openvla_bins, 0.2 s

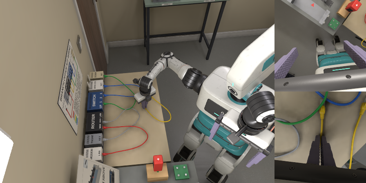R 47 97 1389, 0 56 83, 82 -47 32, 4. L 314 194 716, 4 61 79, -73 -53 44, 128. Base. Camera 2075, -4 -61 -79

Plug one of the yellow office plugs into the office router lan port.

140 134 122 128 128 128 0 128 128 128 128 128 128 255 128 128 128
